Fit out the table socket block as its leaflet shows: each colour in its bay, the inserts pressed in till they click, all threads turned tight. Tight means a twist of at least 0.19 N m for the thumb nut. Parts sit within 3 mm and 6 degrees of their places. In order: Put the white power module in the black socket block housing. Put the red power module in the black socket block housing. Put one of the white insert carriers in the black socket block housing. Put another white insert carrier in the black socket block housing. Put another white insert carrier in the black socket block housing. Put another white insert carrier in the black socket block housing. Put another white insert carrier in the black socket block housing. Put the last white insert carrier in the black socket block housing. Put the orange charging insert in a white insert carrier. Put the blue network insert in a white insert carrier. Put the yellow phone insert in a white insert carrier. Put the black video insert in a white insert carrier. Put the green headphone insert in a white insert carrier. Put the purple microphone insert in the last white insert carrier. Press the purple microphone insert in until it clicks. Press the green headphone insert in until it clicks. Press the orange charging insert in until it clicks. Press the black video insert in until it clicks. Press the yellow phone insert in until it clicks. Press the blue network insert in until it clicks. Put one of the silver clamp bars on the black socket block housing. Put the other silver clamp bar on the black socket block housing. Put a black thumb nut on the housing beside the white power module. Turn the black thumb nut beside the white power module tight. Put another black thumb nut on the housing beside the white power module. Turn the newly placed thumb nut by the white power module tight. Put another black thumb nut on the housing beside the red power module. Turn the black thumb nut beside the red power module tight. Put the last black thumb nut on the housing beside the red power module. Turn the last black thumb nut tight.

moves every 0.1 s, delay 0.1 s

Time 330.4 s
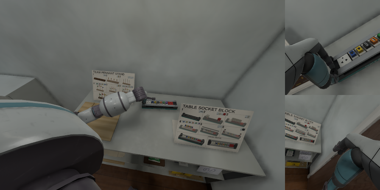C545 R617535179500600500556500583119t521486652i530630654m506630654e583564083 L504663395501600503493503400009t522463653i524423655m509445579e396625319 E534544

L499501500500499501500t500495499i501506499
Lt500499500i500500501
L500501500t500501500i500499500
hold
Lt500501500i500500499
L500500499t500501500i500499500
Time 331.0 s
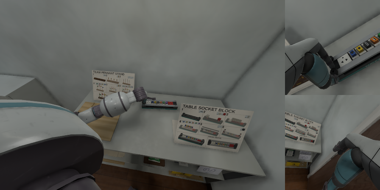C545 R617535179500600500556500583119t521486652i530630654m506630654e583564083 L503663394500600503494503400011t522465653i523421655m509445579e396625319 E534544

L503500493497501500500t500505500i499496500
L507499487495501500500t500504500i499495500
L511499485496500500500t500502500
L512500483t500499500i500503498
L505500477i501508498
